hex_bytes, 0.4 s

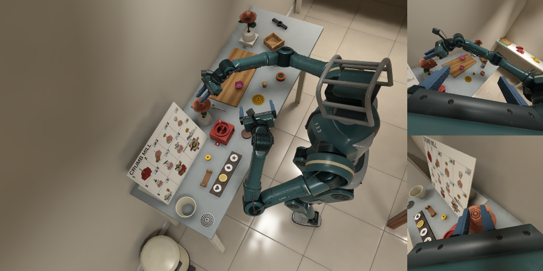R -224 1405 906, -70 62 -35, -45 -1 89, 24. L 40 1196 708, -3 37 93, 99 -12 9, 110. Base. Camera 1635, -13 89 44, 99 15 0

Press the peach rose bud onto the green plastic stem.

7857FB888800800800DC3800800800800800800000800800800
